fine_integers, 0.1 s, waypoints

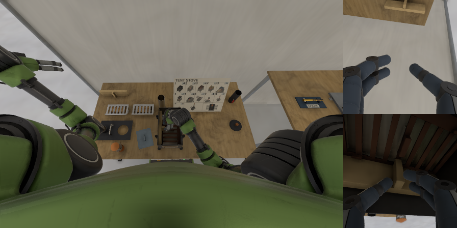R 340 42 174, -17 27 -95, -91 -41 4, 21, tips 0 -21 145, 12 14 145, -12 22 147. L 529 574 500, 65 -13 -75, 5 99 -13, 30, tips 0 24 145, 12 -23 147, -12 -23 147. Base. Head 0 66. Camera 92 2 920, 41 0 -91, 0 -100 0
33978,4186,17427,-24909,16189,4418,2135,0,-2067,14485,1152,1386,14530,-1151,2170,14676,52926,57421,49980,22,24299,-1757,2985,0,2409,14541,1151,-2284,14703,-1152,-2289,14703,0,0,0,9,11489

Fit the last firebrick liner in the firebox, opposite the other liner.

34071,2993,21165,-24795,16244,4529,2726,0,-2209,14482,1152,2024,14583,-1151,2206,14638,52925,57417,49984,19,24300,-1763,2998,0,2433,14546,1151,-2361,14696,-1152,-2365,14696,40,58,1,45,11484
